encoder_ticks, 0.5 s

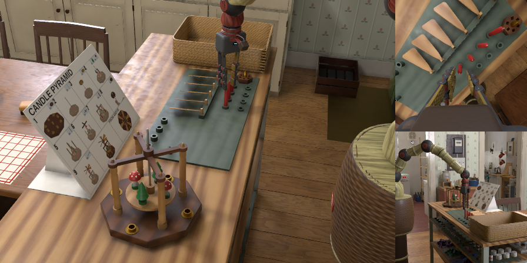R joints 36 32 28 71 1 49 10, 576 -398 115, 0 1 -100, -73 -68 -1, 30. Torso joints 310. Base. Camera 365 1044 907, 18 -80 -57, -97 -23 2
2462,2409,2370,2858,2055,2602,2165,30,310,0,0,2048

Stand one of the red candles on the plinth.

2459,2405,2371,2861,2055,2601,2167,30,310,0,0,2048
